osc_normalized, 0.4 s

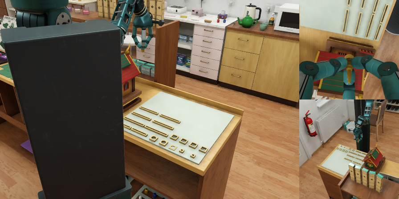R 426 -469 1238, 2 0 -100, -13 99 0, 8, tips 0 -12 151, 11 6 152, -10 6 152. Base. Camera -632 95 1627, 75 -43 -50, -49 -87 2

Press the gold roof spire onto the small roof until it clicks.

[0.005, 0.004, -0.002, 0.000, 0.000, 0.000, 1.00, 0.000, 0.000, 0.000, 0.000, 0.000, 0.000, 0.000, 0.000, 0.000, 0.549, 0.030, 0.174]
